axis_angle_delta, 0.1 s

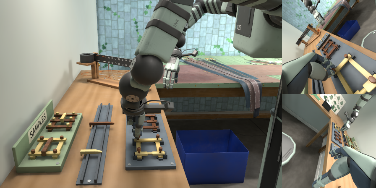R 328 -208 68, -1 0 -100, 36 93 -1, 81, tips 13 -10 103, 18 89 104, 3 90 105, -11 90 102. L 466 214 46, 0 -1 -100, -8 100 -1, 0, tips 10 -34 104, 20 -48 107, 5 -42 104, -8 -36 47. Base. Camera 440 859 399, 3 -94 -34, -100 -3 1

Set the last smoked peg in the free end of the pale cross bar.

right position: 0.0 0.0 0.0
left position: 0.0 0.1 -0.2; rotation: 0.94 -0.02 0.34 0.1; thumb: 0.4 -1.4 -0.6; index: -0.3 1.2 -0.4; middle: -0.1 0.3 -0.2; ring: 0.0 0.0 0.0
base: 0.0 0.0 0.0
